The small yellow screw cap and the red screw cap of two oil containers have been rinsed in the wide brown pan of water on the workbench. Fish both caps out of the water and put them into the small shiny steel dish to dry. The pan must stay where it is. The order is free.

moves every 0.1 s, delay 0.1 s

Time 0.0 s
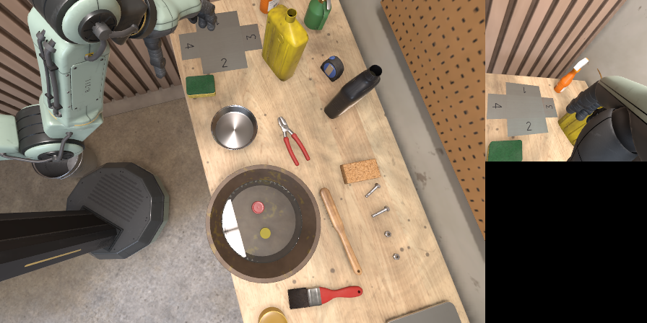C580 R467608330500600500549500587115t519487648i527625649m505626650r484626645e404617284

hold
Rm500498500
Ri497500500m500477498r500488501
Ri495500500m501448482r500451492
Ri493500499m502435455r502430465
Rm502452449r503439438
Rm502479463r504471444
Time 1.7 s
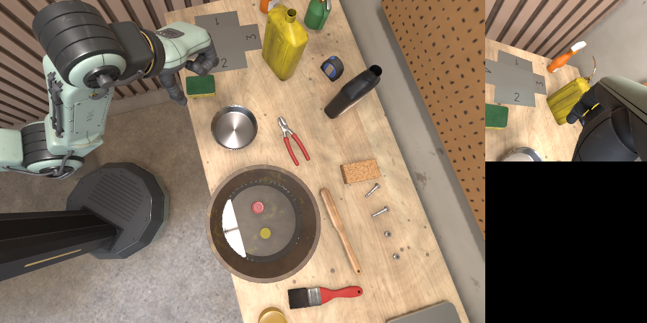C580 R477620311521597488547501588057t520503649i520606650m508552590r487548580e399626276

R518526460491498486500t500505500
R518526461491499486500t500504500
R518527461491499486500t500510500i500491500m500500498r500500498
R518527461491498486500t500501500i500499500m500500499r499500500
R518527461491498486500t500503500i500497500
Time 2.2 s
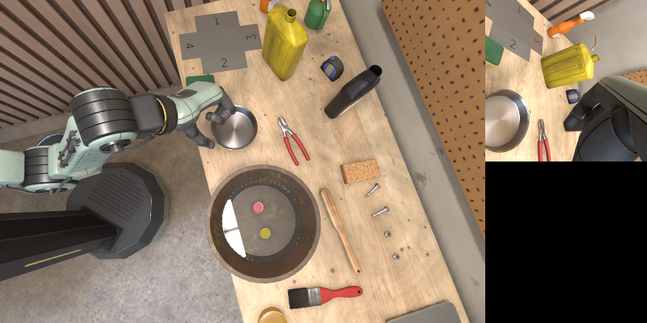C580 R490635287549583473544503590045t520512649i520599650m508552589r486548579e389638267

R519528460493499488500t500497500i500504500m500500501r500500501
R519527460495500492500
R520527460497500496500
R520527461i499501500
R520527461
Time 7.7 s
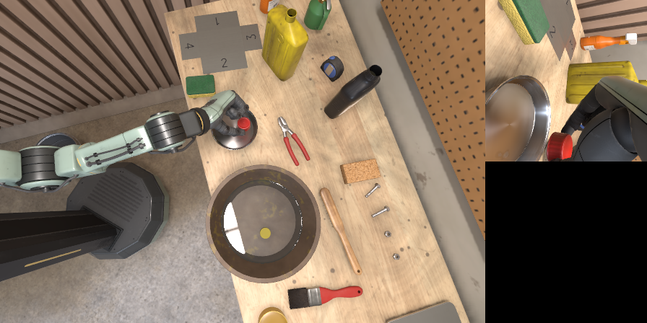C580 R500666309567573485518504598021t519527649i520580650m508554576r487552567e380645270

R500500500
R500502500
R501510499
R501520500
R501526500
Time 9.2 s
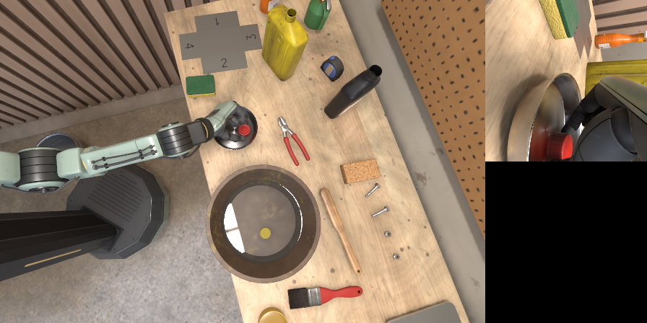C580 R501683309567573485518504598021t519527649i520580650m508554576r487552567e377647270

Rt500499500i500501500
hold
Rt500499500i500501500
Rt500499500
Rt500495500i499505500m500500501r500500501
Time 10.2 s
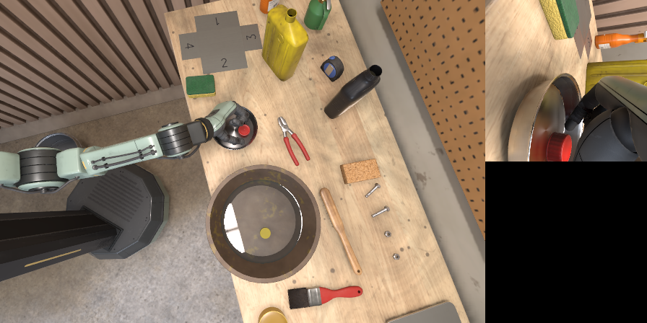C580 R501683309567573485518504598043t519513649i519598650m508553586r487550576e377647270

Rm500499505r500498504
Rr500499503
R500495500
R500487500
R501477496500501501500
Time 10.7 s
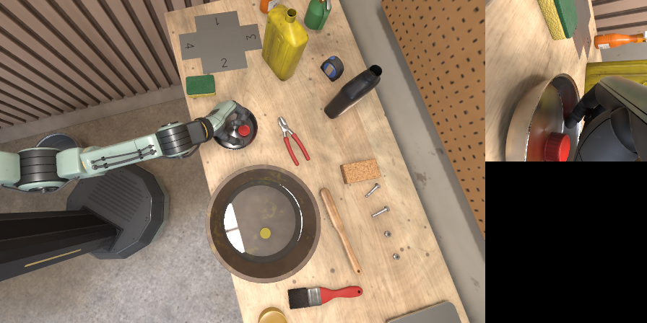C580 R501680309567573485518504598043t520513648i519598650m508553589r487548580e377647270

R502469489500502501500
R504468478500503500500
R507473465500504499500
R509479457500506499500
R509485453500507500500
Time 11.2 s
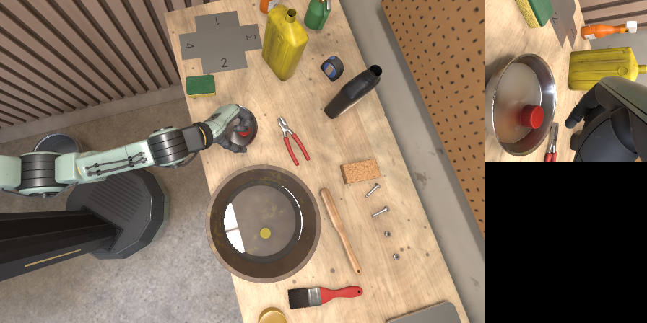C580 R504665294566573480525503597043t520513648i519598650m508553589r487549580e381645265

R509490452500506500500
R509493451499506499500
R509495451499507499500
R509497451499507499500
R510499451499506499500
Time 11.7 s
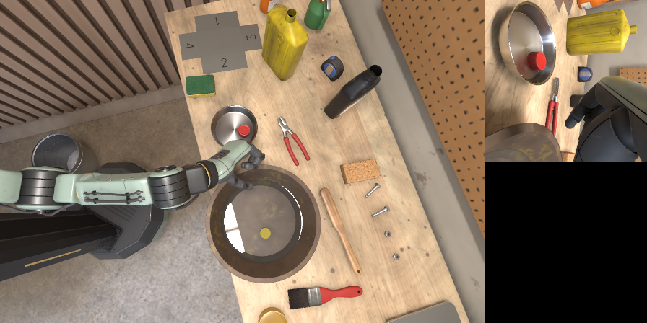C580 R510661266564572472537504593043t520513648i519598650m508553589r487549580e384643256

R509501451500506499500
R509501451500507499500
R509503451499507499500
R509505454499506500500
R508506459499505500500
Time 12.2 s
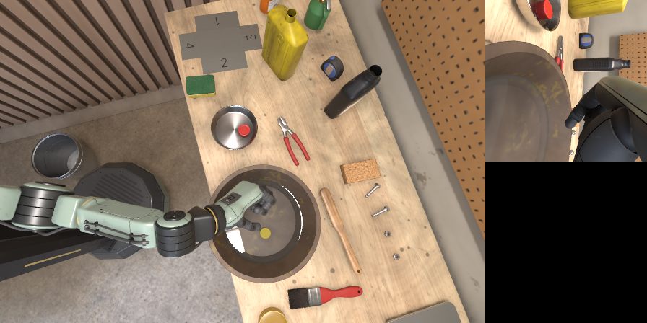C580 R516663239561571465547504588043t520513648i519598650m508553589r487549580e388639246

R506506468499504499500
R504507479500503499500
R502505488500502500500
R500502496
hold
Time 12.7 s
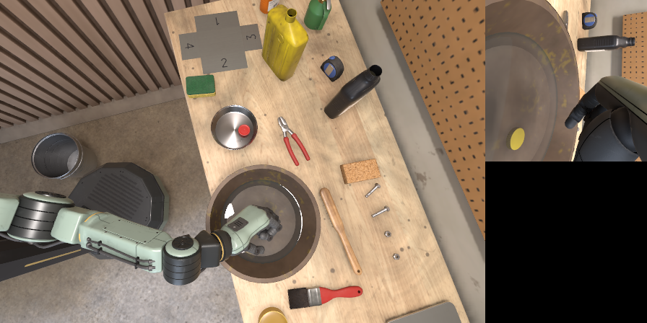C580 R518666228559571462551504586043t520513648i519598650m508553589r487549580e389636242

hold
hold
R500513500t499504500i500497499
R500526500500501499500t499506500i500495499
R500533501i500495500
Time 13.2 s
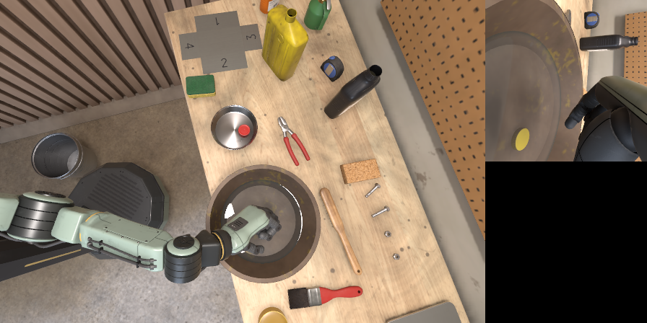C580 R518672228559570461552503585039t519516648i519595650m508553589r487549580e388637243

R500532501t500505500i500495500
R499527500t500504500i500495500
R499520500i500495500
R500513500t500503500i500496500
R500508500t500503500i500496500
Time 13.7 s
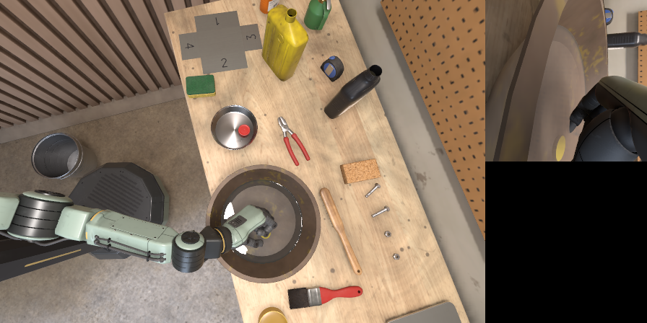C580 R518685228560570461552503585029t519522648i520588650m508553589r487549580e387638243

Rt500504500i500496500
Rt500504500i500496500
Rt500504500i500496500
Rt500504500i500496500
Rt500504500i500496500
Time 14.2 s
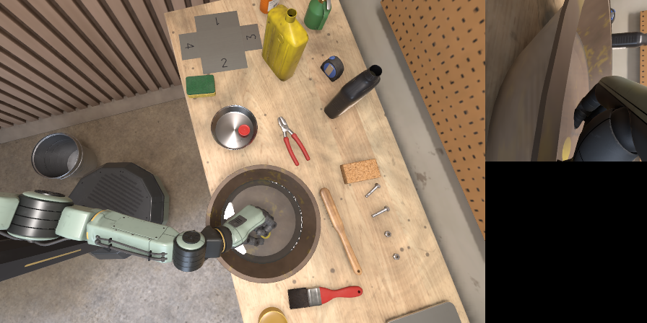C580 R518686228560570461552503585021t519528649i520583650m508553589r487549580e387638243

R500500500499500500500t500504500i500496500
Rt500504500i500496500
Rt500504500i500496500
Rt500501500i500498500
Rt501506499i501494499m500500499r500500498
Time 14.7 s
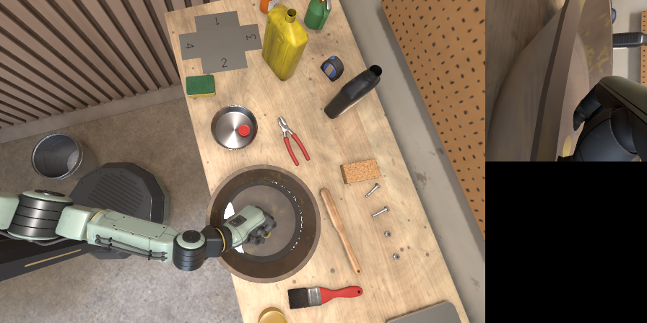C580 R518686228560570460552504585016t519531649i520580650m508553589r487549580e387638243

Rt501510498i501489498m500500496r500500496
R499495501t501511497i502489497
R499488501i502489497m500500496r500500496
R499479503t501511498m500500496r500500497
R498472506m500500496r500500497
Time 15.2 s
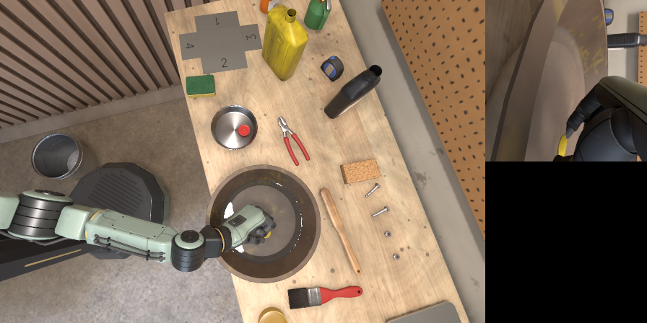C580 R518681229560570460552504585015t519532648i521578650m508553584r487549574e387639243

R495470517501499500500m500500496r500500497
R491471529501498501500
R488474539500498501500m500500496r500501497
R487479545500497501500
R486484547500497501500m500500497r500501497
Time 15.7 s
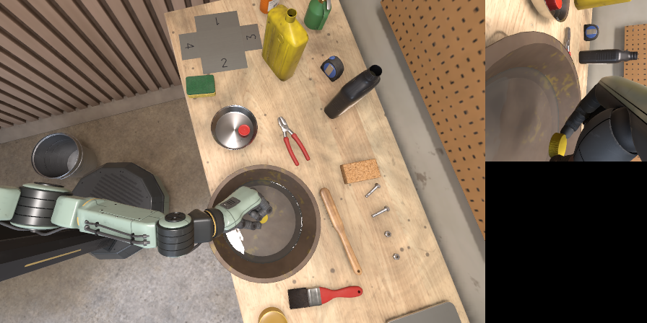C580 R511665248561571463548504587015t519532649i521578650m508553578r487550570e383643250

R486487547501497501500m500501498r500501498
R485490548501497502500
R485492549501497502500m500501499r500502499
R485494549501497501500
R485496549500497501500
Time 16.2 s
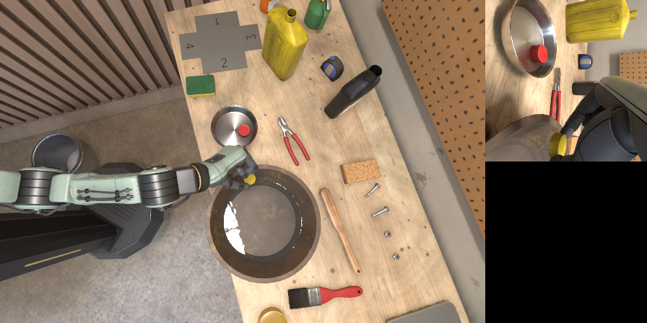C580 R503661272561572467544504590015t519532649i521578650m508554576r487552568e379647260

R485498549500497501500
R485499550501497501500
R485502550501497501500
R485505548501496502500
R487508542
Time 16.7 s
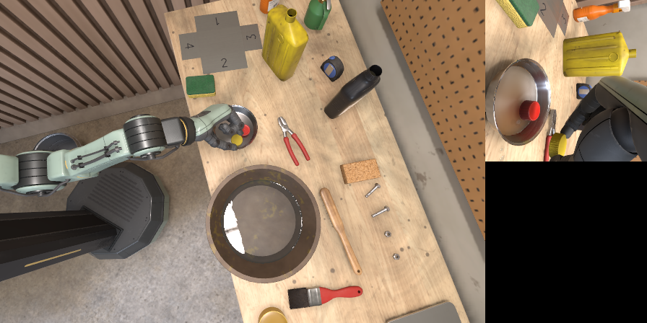C580 R494661300561574471538504592015t519532649i521578650m508554576r487552568e374649270

R489510535501497501500
R493513524
R496513513
R498508506
R499502501500499500500
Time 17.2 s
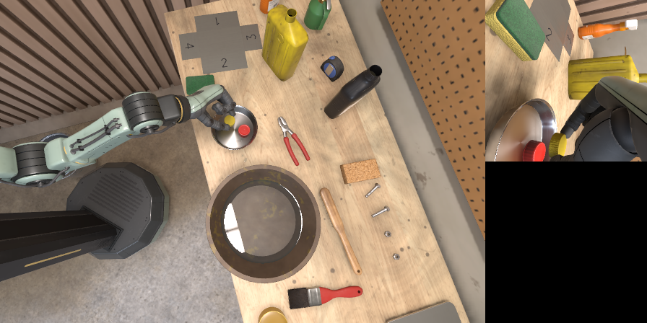C580 R490667311561575473536504593015t519532649i521578650m508554576r487552568e371650274

hold
hold
R500500500
hold
R500502500
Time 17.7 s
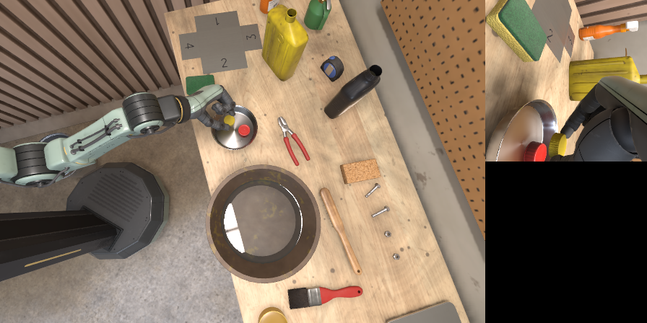C580 R490667311561575474535504593015t519532649i521578650m508554576r487552568e371650274

R501510498500500499500
R501520497500500498500
R500526497
R500526498
R500522499
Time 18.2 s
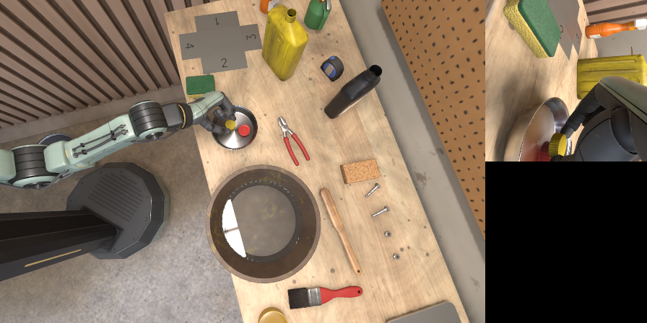C580 R491678310562574474535504593015t519532649i521578650m508554576r487552568e368652272

R500517500
R500511501
R500506501
R500502500
hold
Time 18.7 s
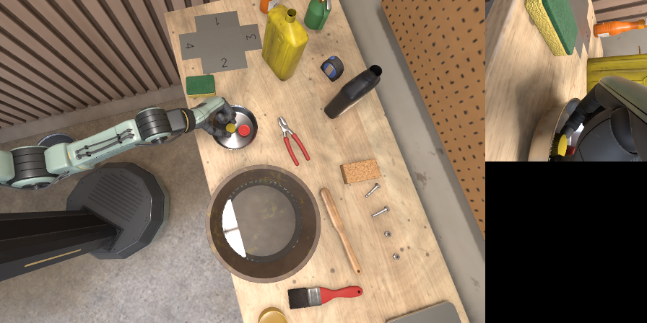C580 R491683310562574474535503593015t519532649i521578650m508554576r487552568e367652272

hold
Rt501509498i501492498
Rt500503499i500497499
Rt500499500i500501500
hold
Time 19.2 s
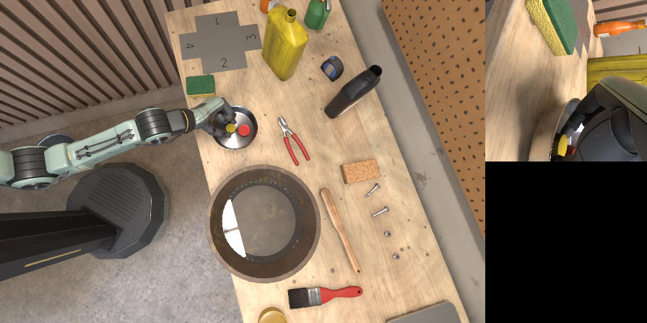C580 R491683310562574474535503593017t519531649i520579650m508554576r487552568e367653272

Rt500499500i500501500
Rt500499500i500501500
Rt500497500i500503500
Rt500494500i499508500m500499504r500499503
Rt500492500i499512500m500500507r500499506
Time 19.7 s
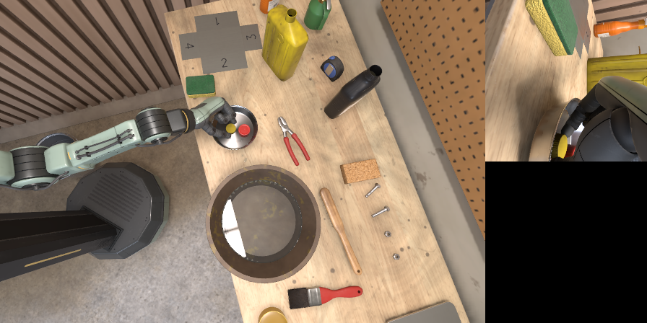C580 R491683310562574474535503593024t519526649i520585650m508553578r487551569e367653272

Rt501491500i499515500m500500507r500499506
Ri500508500m499500507r500499506
Ri500502500m499499506r500498505
Rt500499500i500498500m500499505r500498505
hold
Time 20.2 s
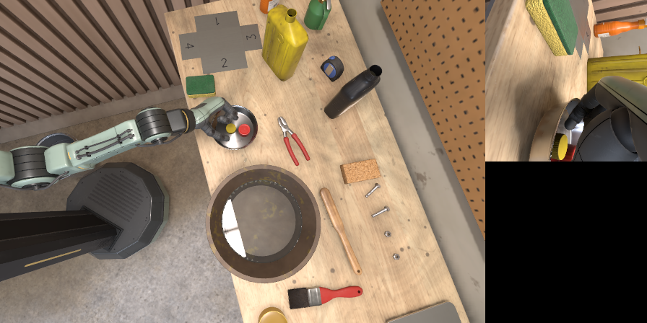C580 R491683310562574474535503593036t520519649i519594650m508553588r487549578e367653272

R500499500m500500502
R500492500r500500501
R500483500
R498474499
R495467498
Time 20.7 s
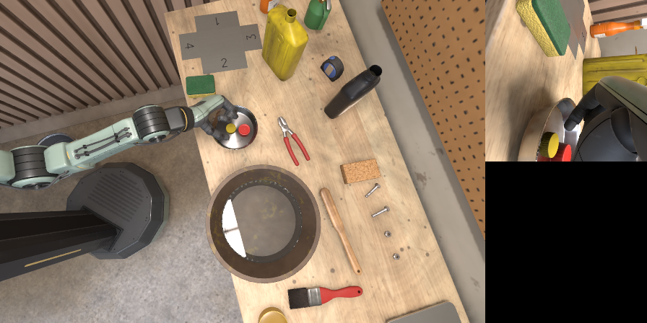C580 R490676310563573474535503594035t520519649i519594650m508553590r487548580e368652272

R489463497
R482461495
R477462494
R475464493
R477469494
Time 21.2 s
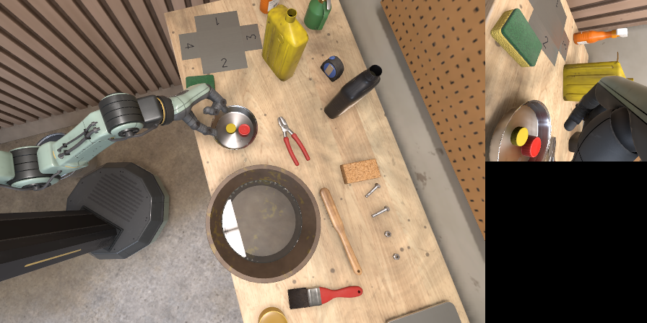C580 R480656307563573474535503594035t520519649i519594650m508553590r487548580e366653272

R481475495
R487481496
R492486498
R496492499
hold
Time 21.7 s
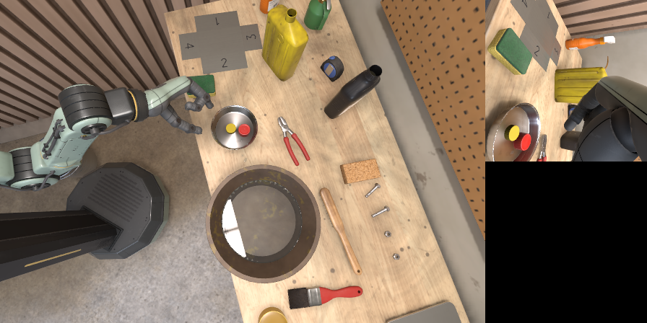C580 R474646305563574474535503594035t520519649i519594650m508553590r487548580e366653272

hold
hold
hold
hold
hold
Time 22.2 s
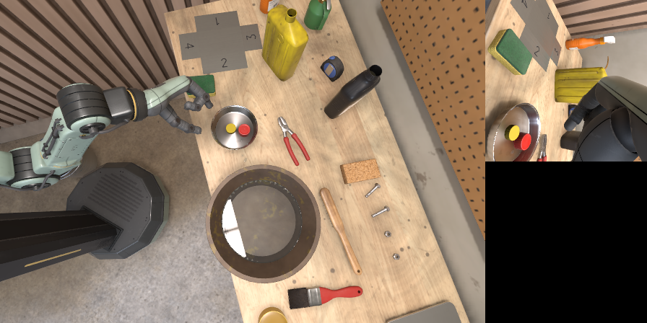C580 R474646305562574474535503593035t520519649i519594650m508553590r487548580e366653272

hold
hold
hold
hold
hold
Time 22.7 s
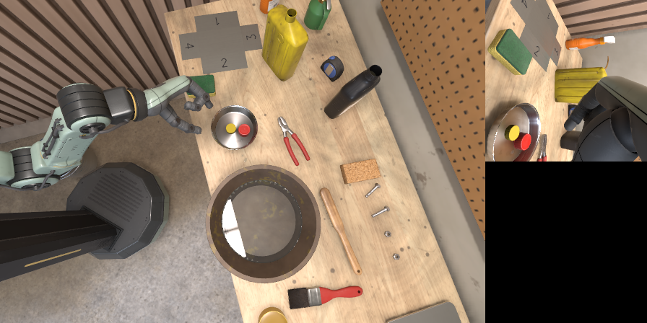C580 R474646305562574474535503593035t520519649i519594650m508553590r487548580e366653272

hold
hold
hold
hold
hold
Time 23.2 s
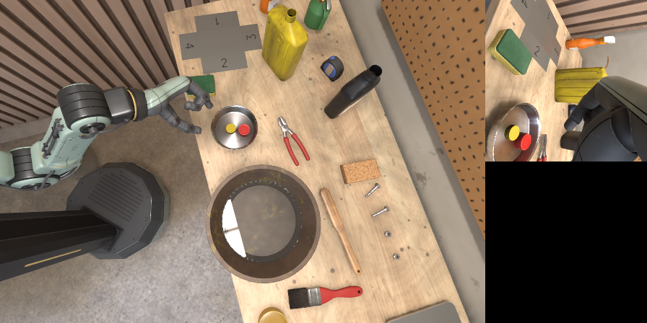C580 R474646305562574474535503593035t520519649i519594650m508553590r487548580e366653272

done
